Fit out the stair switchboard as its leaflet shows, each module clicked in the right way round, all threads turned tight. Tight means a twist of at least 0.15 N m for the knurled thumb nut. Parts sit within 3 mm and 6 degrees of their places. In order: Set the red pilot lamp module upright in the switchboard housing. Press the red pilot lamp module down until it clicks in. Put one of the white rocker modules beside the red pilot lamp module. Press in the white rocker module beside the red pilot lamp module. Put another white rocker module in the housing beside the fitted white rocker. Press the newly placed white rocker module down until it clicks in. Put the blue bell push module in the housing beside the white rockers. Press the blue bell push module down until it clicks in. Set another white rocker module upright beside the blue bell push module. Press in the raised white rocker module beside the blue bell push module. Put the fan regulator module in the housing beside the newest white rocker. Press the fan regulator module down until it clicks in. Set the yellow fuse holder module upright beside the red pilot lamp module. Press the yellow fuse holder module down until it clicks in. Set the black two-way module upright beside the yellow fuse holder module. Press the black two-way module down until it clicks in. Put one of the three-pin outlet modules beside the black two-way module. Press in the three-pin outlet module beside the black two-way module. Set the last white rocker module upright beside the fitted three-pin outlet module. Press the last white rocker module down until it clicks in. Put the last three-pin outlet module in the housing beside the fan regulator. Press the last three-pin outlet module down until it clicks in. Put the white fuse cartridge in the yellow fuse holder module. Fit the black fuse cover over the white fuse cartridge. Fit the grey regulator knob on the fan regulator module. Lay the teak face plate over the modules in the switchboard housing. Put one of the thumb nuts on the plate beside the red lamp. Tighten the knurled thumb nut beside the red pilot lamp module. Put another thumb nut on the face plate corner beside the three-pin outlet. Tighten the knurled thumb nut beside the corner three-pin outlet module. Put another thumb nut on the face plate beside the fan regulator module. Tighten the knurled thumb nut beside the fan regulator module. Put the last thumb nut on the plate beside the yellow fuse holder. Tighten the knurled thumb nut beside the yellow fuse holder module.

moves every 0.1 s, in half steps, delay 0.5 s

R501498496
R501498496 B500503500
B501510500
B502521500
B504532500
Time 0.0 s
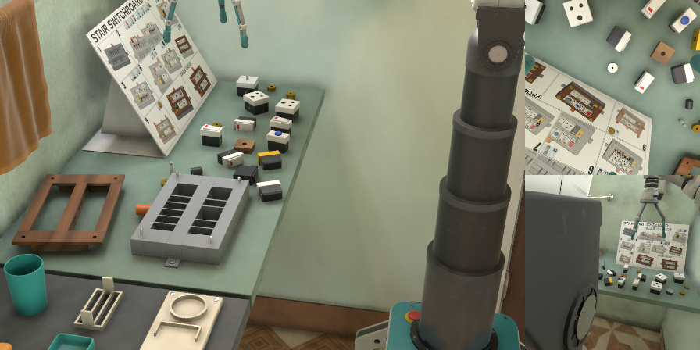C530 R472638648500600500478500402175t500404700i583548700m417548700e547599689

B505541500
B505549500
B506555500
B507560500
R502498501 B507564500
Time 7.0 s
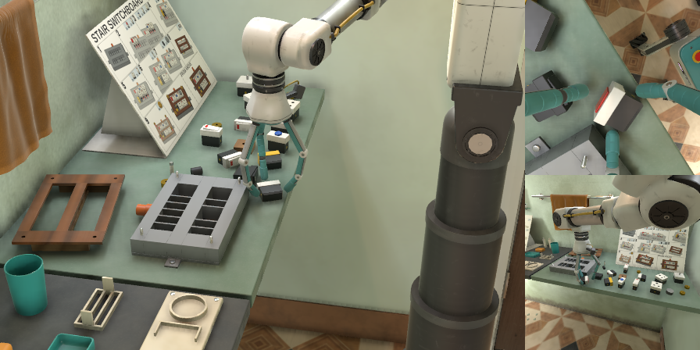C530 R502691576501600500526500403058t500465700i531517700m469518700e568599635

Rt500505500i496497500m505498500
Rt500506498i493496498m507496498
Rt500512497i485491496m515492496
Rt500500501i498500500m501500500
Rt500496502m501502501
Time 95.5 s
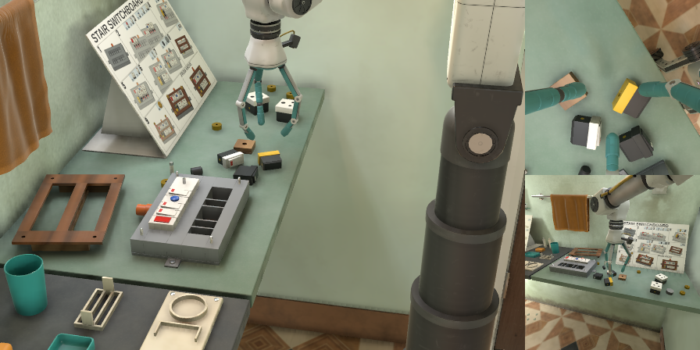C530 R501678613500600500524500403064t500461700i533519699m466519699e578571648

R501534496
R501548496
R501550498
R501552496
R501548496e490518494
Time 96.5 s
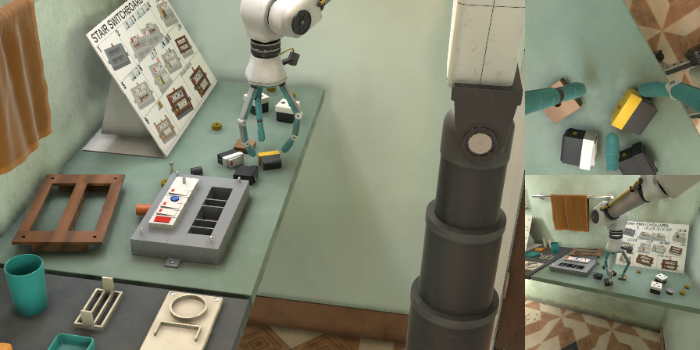C530 R501689613501600500526500403064t500461700i533519699m466519699e576576647

Rt500505500i496497500m504498500
Rt500505500i496497500m504497500
Rt500501500i499500500m501500500
Rt500506499i493496499m507496499
Rt500502500i498499500m502499500
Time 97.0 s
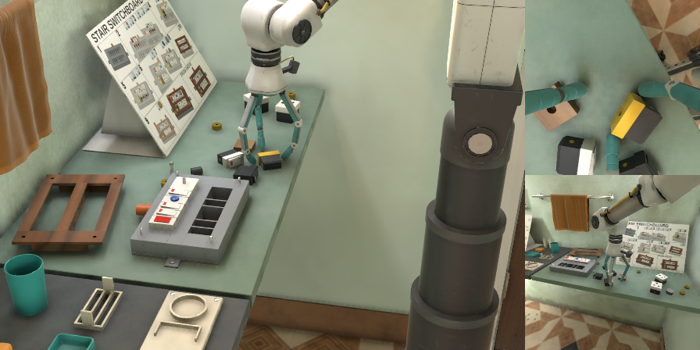C530 R501692613500600500526500403062t500463700i532519700m467519700e575577646

Rt500506499i493496499m507496499
Rt500498500i499501500m502500500
Rt500498500
Ri499502500
Ri498501500
Ri497501500m503500500
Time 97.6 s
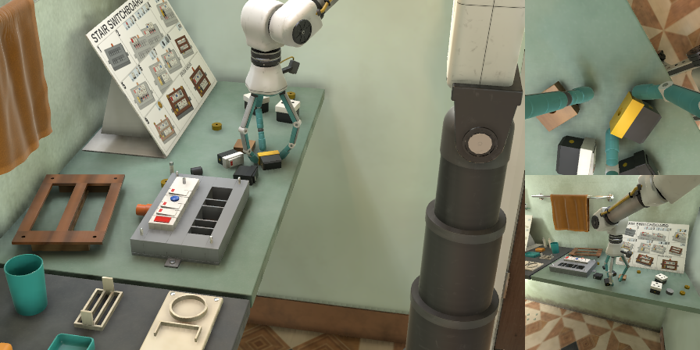C530 R501692613500600500526500403048t500471699i527514699m472515699e575577646

R501480496i497500500
R501446496
R501412498i496499499
R501388498498504499500m504500499
R495392490489526500500
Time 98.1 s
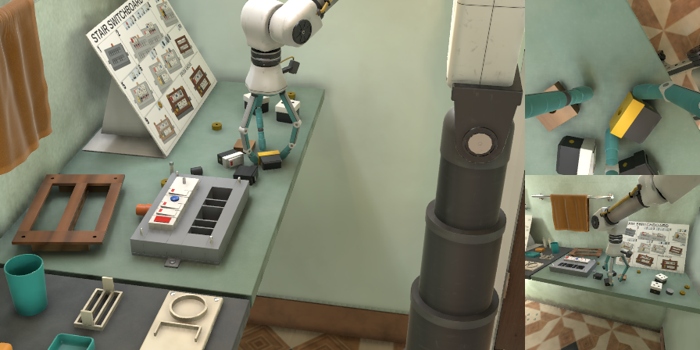C530 R501692613500600500526500403050t500470699i528516700m472515700e575577646

R488414480475562499500i496499499
R481446471462596494500
R475472465453616488500m504499499
R471490463448622480500m505499499
R472498461447624471500i495499499
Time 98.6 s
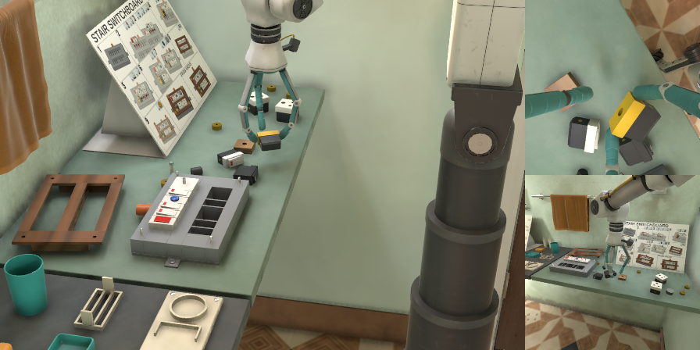C530 R501677612500600499524499403049t500470699i527516700m472516700e578572648

R472500461444622461500
R473502460443618453500m505499499e484506498
R472502461442612446500e478514496
R472504461441608437500m506499499e472522494
R473504460438602427500i494499499
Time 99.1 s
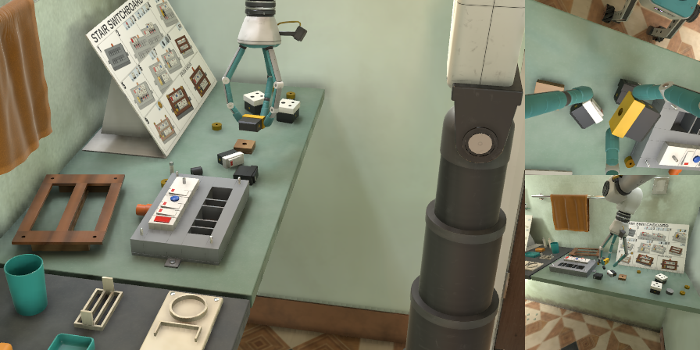C530 R496668604496596471452473417049t500470699i527515700m473516700e581566649

R471504457436596420500
R470504456437588414500
R471506457434580409500
R472506455435572402500
R472506455434564398500m507498498
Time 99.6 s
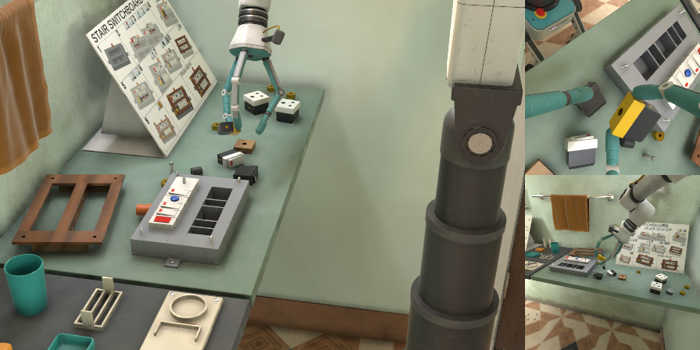C530 R489668594491578438401486497049t500470699i527515699m473516700e578569649

R470506454434556393500e448582457
R471508453433546389500i493499499m507498499e458604441
R477516459441534402500m507499499e470612433
R487532472459520433500i493498499e477598436
R498542484478510464500m507499499e481572448
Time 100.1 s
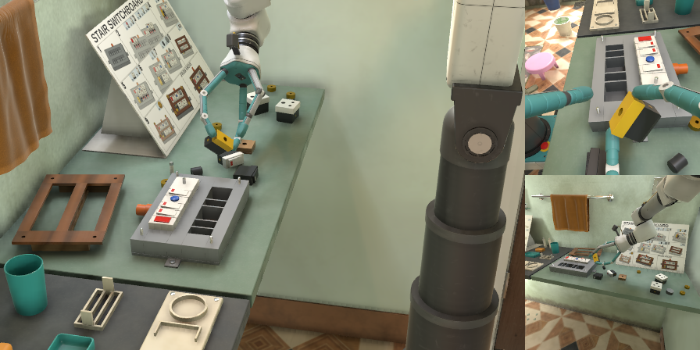C530 R482668584486548414432559544049t500470699i527515699m473516700e569579645

R501540492
R502528494i492499499
hold
Rm508499499
hold
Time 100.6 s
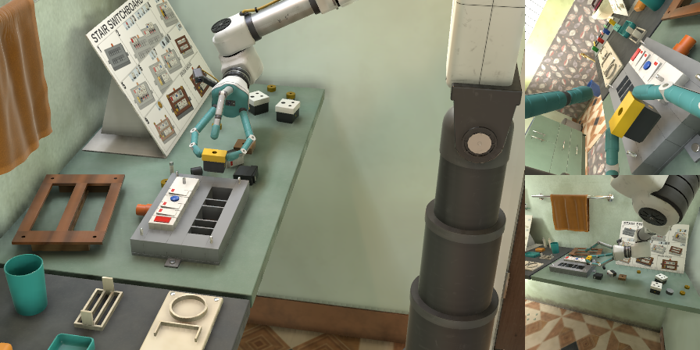C530 R476670576484519403499598520049t500470699i527515700m473515699e561599634

Rm508500499
hold
Rt500497500i495502499m505502499
Rt500493500i499505499m501505499
Ri500506499m500506499
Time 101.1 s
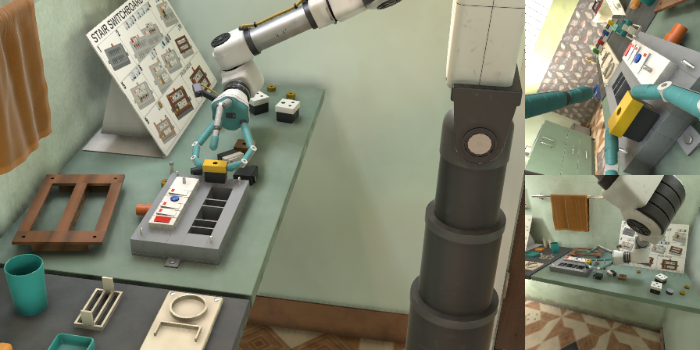C530 R476675575484517403503599517048t500470699i527514700m473514699e558605629

Ri500506499m500506499
R501498498i501503500m499503500
Ri502502500m498501500
hold
Ri503499501m497499501
Ri503498501m497498501
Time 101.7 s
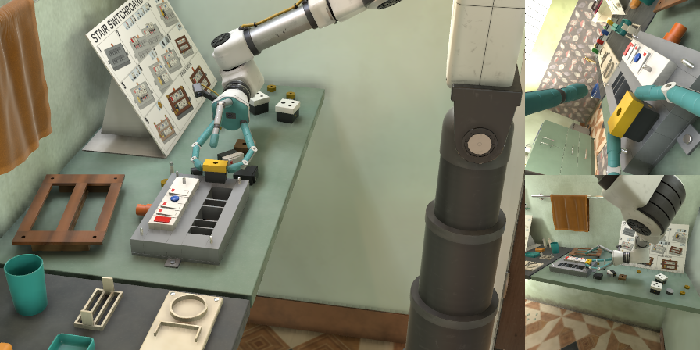C530 R476675575484517403503598517057t500463699i528519699m472519699e558605629

hold
R503494499
R505484515
R508468531
R509444533504500501500e527480523
R506428524509498505500t500502501i497498500m503499500
R505432508525494518500t500508501i492495500m508496500
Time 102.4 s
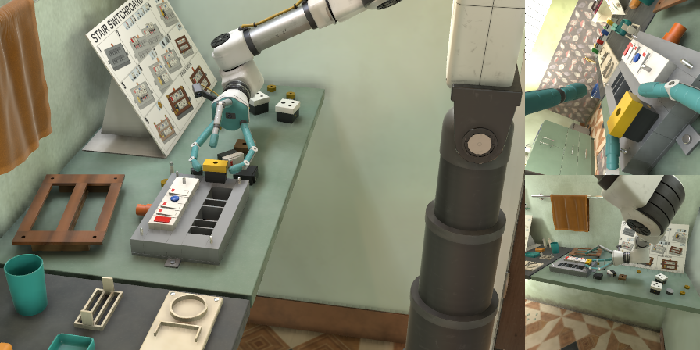C530 R476675575484517403503598517062t500463699i533519700m467519700e558605629

R503450497541490533500t500502500i499499500m501499500
R502468488553484542500t500507498i491495498m509495498
R502482484556478545500t500504500i497498500m502498500
R500486483556474543500i496498500m504498500
R500490483557470541500t500503501i498499501m502499501
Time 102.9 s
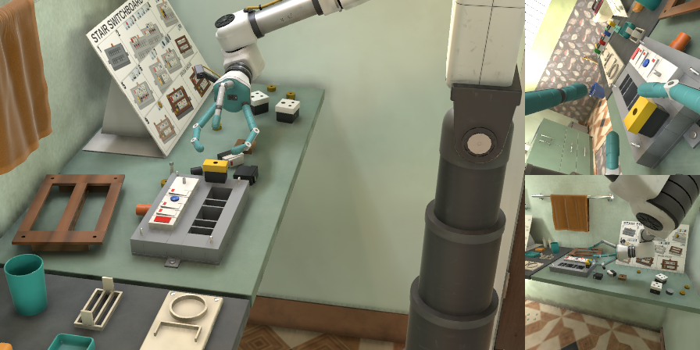C530 R477666581484520403501598520059t500464700i531518700m469518700e563601633

R500490483558468539500t500507498i490494498m510494498
R501490481557464537500t500502500i499499500m501499500
R501490481558460533500m499500500
R501492481557458530500m496502501
R501492481556456526500
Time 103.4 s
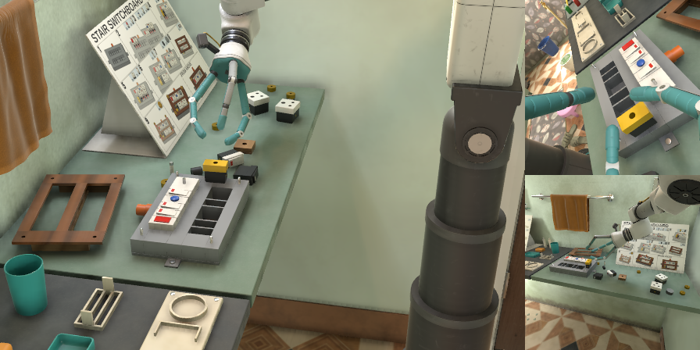C530 R478663580486548413472582550043t500472700i524514699m475514699e571589642

R501494481555452523500
R499494480555450519500
R500496478554448514500
R500496478553446512500
R500496478553446507500e431514474
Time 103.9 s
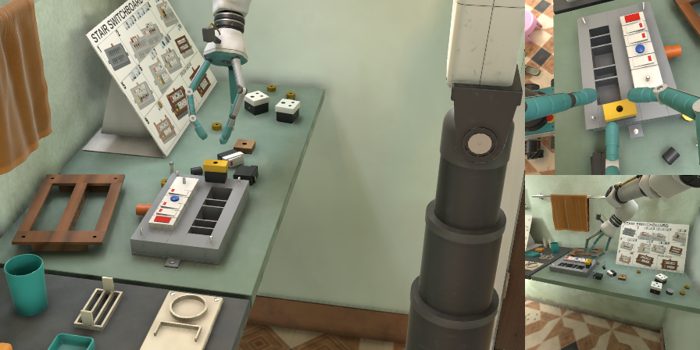C530 R478664578490578438438544565037t500475700i522512699m478512699e571582644

R500496478552444503500
R499498480549448500500
R499498485535464498500
R501498492518482498500
hold
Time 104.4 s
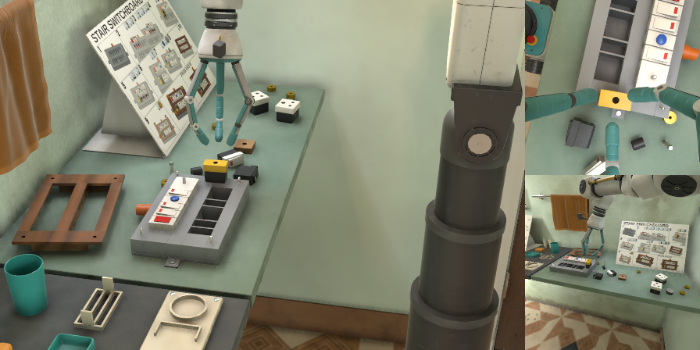C530 R478665576496596471412511547038t500475700i522513699m478512699e561585641

hold
hold
hold
R504520495500498500500
R507540494
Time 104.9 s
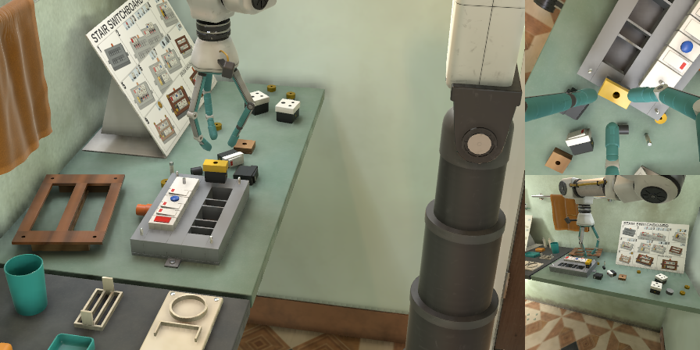C530 R478665575500600500401500517038t500475700i522513699m478512699e548588635

R507550494
R503544497
R501538496
R501536496
R503524497
R501512498499500502500
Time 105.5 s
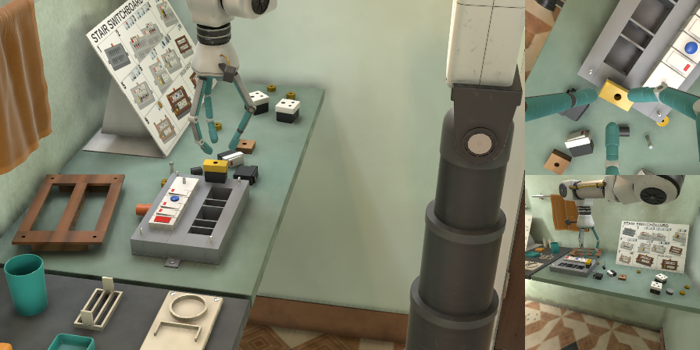C530 R479668575501600500401501516038t500475700i522513699m478512699e548589634

hold
Rt500504500i498499500m502499500
Rt500506500i496498500m507496500
Rt500506500i496498500m504498500
Rt500506500i496498500m504498500
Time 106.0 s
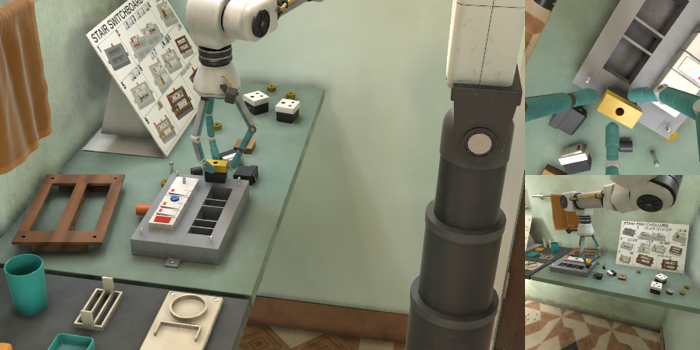C530 R479677575501600500401501516038t500475700i522513699m478512699e548593632

Ri496498500m504498500
Ri496498500
Rt500505498i495497498m504498498
Rt500511496i488493495m512493495
Rt500516494i481489492m519489492
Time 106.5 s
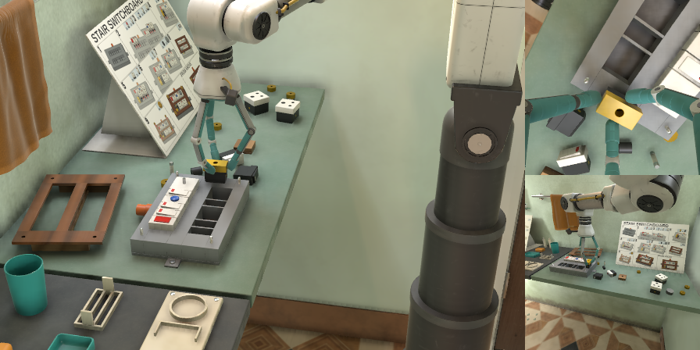C530 R479678575500600500401500516028t500480700i519511699m483510699e549593633

Rt500515494i480489492m520488492
Rt500514495m520488492
Ri480490492m521490491
Rm521490492
Rt500511497
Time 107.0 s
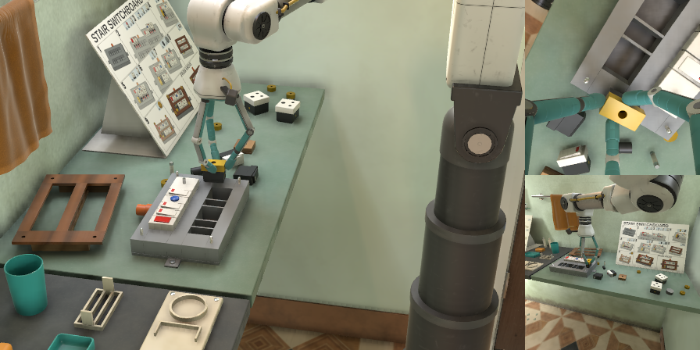C530 R479678575500600500401500516021t500486699i516509699m484509699e549593633

Ri479491492
R501482492
R501456481
R498444454
R494454414502502501500i479492492m522491492
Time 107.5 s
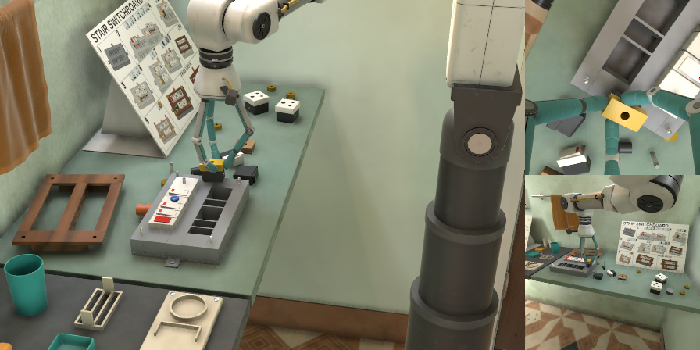C530 R479678575500600500401500516018t500488698i515508698m485508699e549593633

R492474381502504501500e436526450
R489488361501504503500e426536431
R489494356501504503500e427538423
R489496356499504502500e430538415
R491504372499504502500i478492492m523491491e441536420
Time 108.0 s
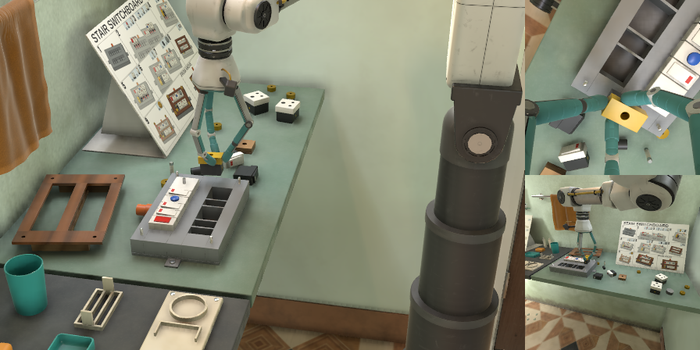C530 R479672572500600500401500516018t500488698i515508698m485508699e547592632

R493516401499504502500e461530434
R497522435e480522458
R500516466499502502500
hold
Rt500509497i477493492m523492492
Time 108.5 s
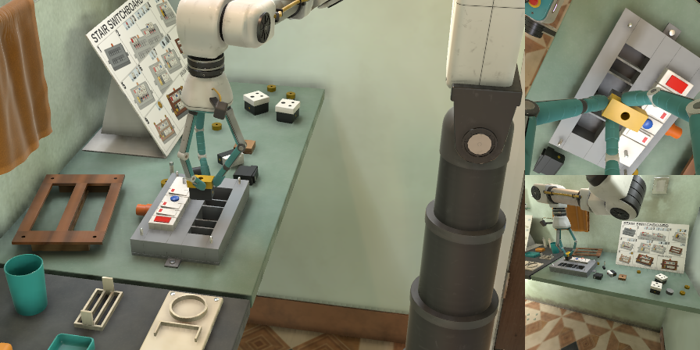C530 R476669542499600500402499519018t500489698i515509699m485508699e531600617

R503498499
hold
R503500499
R508510497501500503500
R514522497502500505500
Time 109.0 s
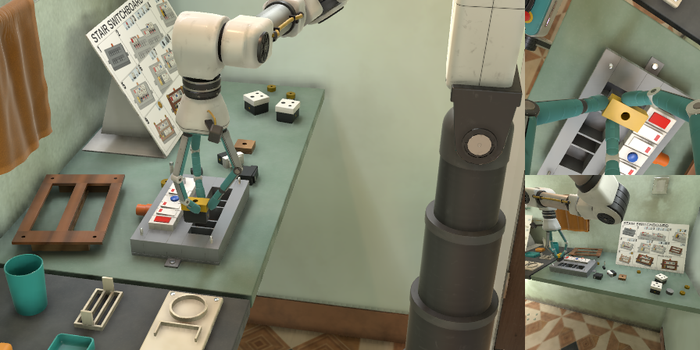C530 R475673531498600500402498521018t500489698i515509699m485508699e525604607

R514530497m524492490
R507530498503498503500
R503528499
R501526496t500508498i477493492m523493492
R501516496
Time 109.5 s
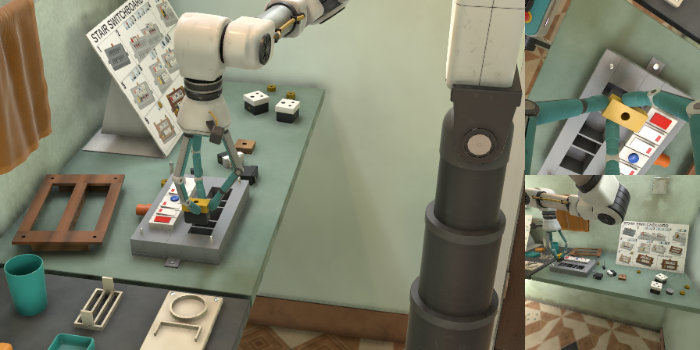C530 R475673531497600500402497521018t500489698i515509699m485509699e526605608

hold
Rt500507497i478494492
Rt500506498i479495493m522494492
Rt500505498i480495493m521495492
Rt500506498i478494492m523494492
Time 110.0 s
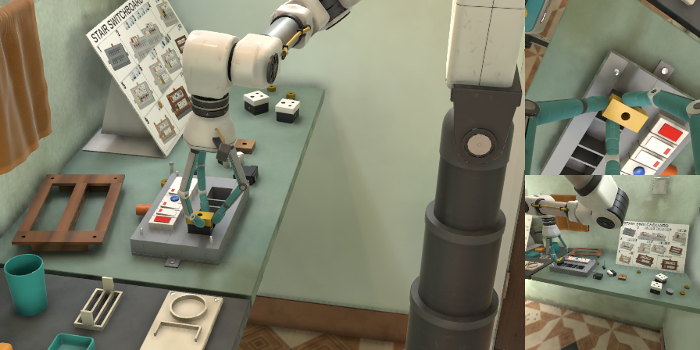C530 R476680531495600502402495520018t500489698i515509699m485509699e528608607

Rt500503499i489497496m512497496
Rt500501500i500500501m500500501
Rt500499500i501501500m499500500
Rt500498500i501501500m499501500
Rt500498500i501501500m499501500
Rt500497500i502502500m498502500
Rt500492500i505504500m495503500
Rt500491501i505503500
Ri502501500m498501500
Rt500497501i499499501
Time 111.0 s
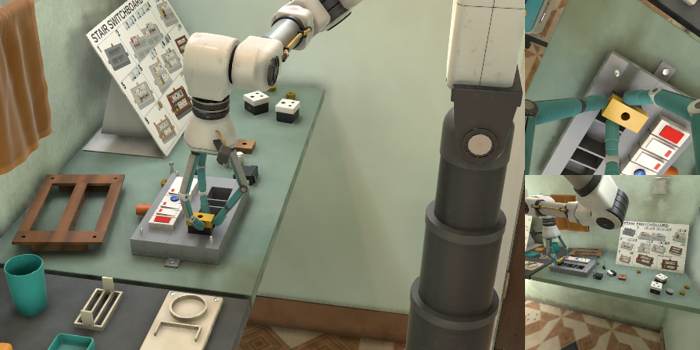C530 R476681531495600502402495520022t500487698i517510699m483509699e528608607

hold
Ri499499500
R501494498499500497500
R500482500497500492500
R498474499497502490500
R498468499
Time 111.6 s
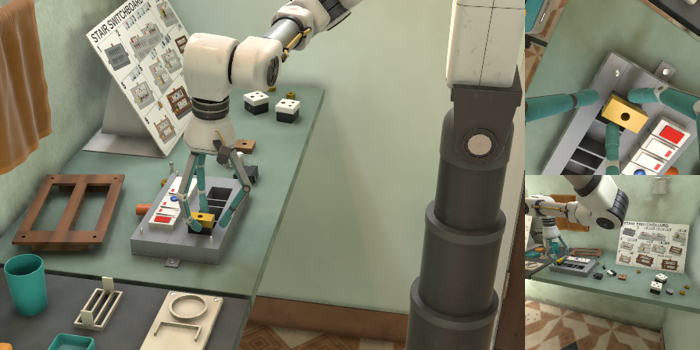C530 R476681531495600502402495520036t500476700i521513700m479512699e528608607

R497474497500500496500t500506500i496497500m504498500
R494482498t500511500i491494500m509495500
R492492499t500506500i491495500m510494500
R487498501t500505500i496498500m504498500
R487498501t500501500
R487498501t500507498i494497498m505497498
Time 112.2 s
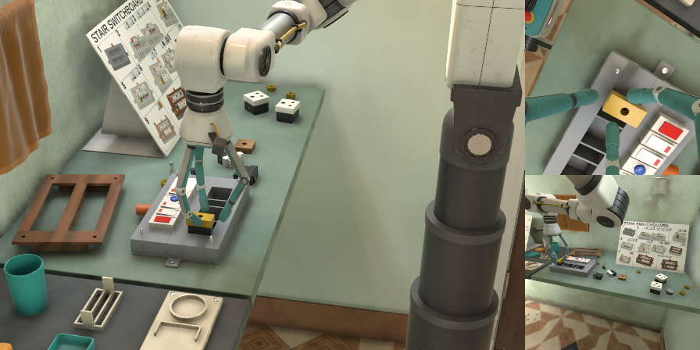C530 R476678531499600500402499521035t500476700i521512699m479512699e527606607

R489498500t500501500i498499500m501499500
Rt500504499i495497499m504497499
R498504499t500498501i502501501m499501501
R501516498
R501526496
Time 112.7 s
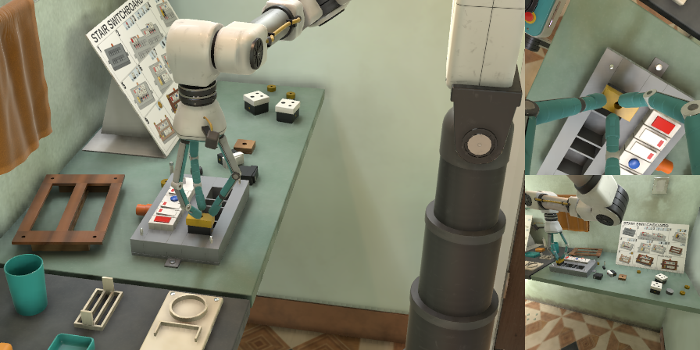C530 R474676531501600500402501520016t500486700i512507699m487507699e526605606

R501528496
R503532497m499500501
R503532499
R503532499i502501501
Rm499501501
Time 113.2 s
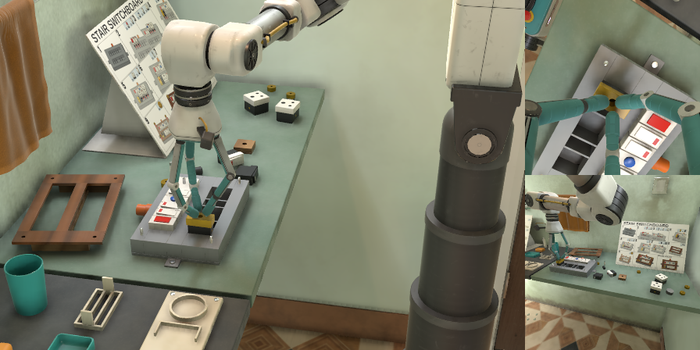C530 R472677532501600500402501520010t500488699i510506699m490506699e525605606

R503518497t500499501
hold
Ri503502502m498501502
hold
R503514497m498502502
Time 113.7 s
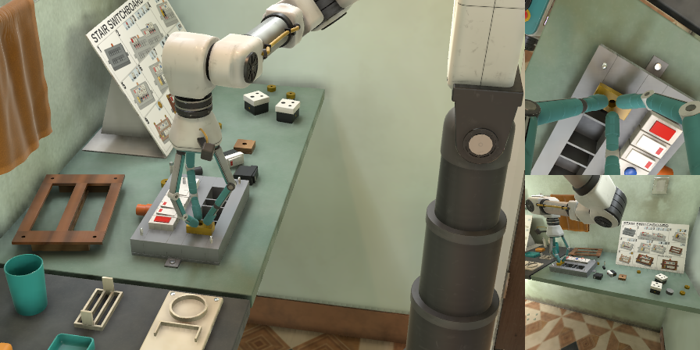C530 R472681532500600500402500520010t500488699i510506699m490506699e526607605

R503498497
R506482500t500495502i507504502m494504502e499488513
R514472520500502500500t500488501i513507501m488507501
R525468546500504500500t500486500i515508500m486508500
R539478581500508500500t500485499i513507499m487507499
R552490605500510500500t500485499i512507499m488507499
R556498622500512500500
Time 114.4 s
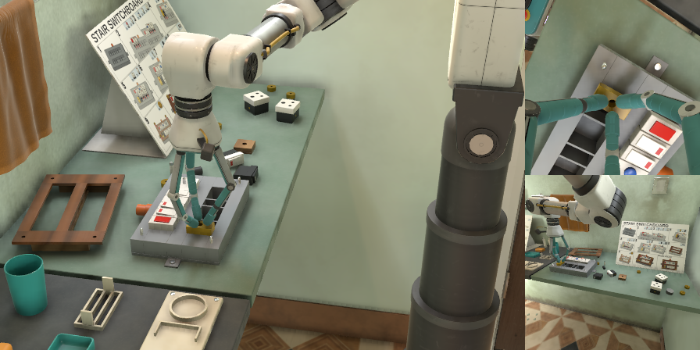C530 R472681532500600500402500520010t500488699i510506699m490506699e526607605

R559500625500512500500e596460597
R559500625500512500500i501501500e598452591
R559500625500510500500e601446584
R557500625501510498500e602442575
R557500620503510499500e599440566
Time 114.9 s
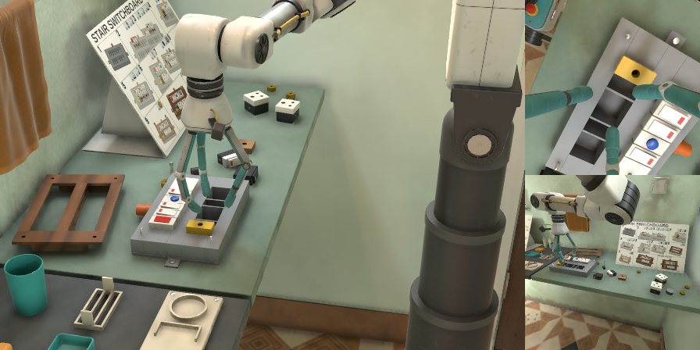C530 R476677541500600500403500523049t500469700i527515700m473515700e534603616

R546500603502510501500e585444552
R538500581500508500500
R523498547
hold
R505498504
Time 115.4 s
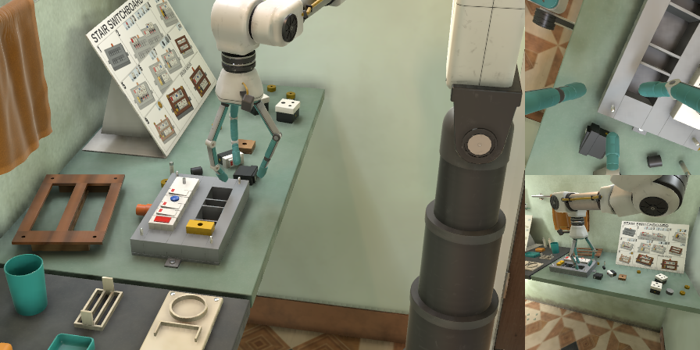C530 R489677569500600499405500532064t500462699i533519699m467519699e555594635

hold
hold
hold
R502524501502490501500
R503546503502482501500
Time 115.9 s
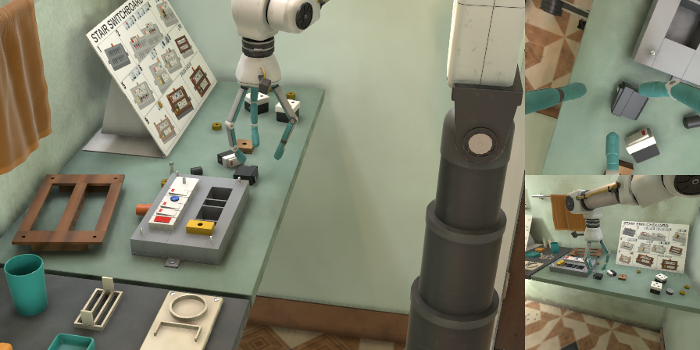C530 R497678587500600499407500537064t500462699i533519699m467519699e568585642

R505558504
R502552501
R503546499
R503540499500498500500
R503526499
hold
